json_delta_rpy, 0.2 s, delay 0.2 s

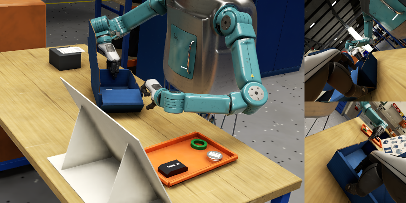R 402 -115 61, -1 0 -100, -2 100 0, 16, tips 14 22 124, 16 60 124, 6 46 65. L 397 176 79, 1 -67 -74, -1 74 -67, 36, tips 15 -12 125, 15 -82 125, 6 -43 74. Base. Camera 1207 1557 765, -48 -78 -40, -87 48 9

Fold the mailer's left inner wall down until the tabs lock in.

{"right": {"position": {"x": 1.2, "y": 3.0, "z": 25.5}, "rotation": {"roll": 0.0, "pitch": -0.1, "yaw": -0.5}, "grip": 0.26, "thumb": {"thumb_x": 1.1, "thumb_y": 2.0, "thumb_z": -0.3}, "middle": {"middle_x": 0.0, "middle_y": -1.3, "middle_z": 4.6}}, "left": {"grip": 0.38}}
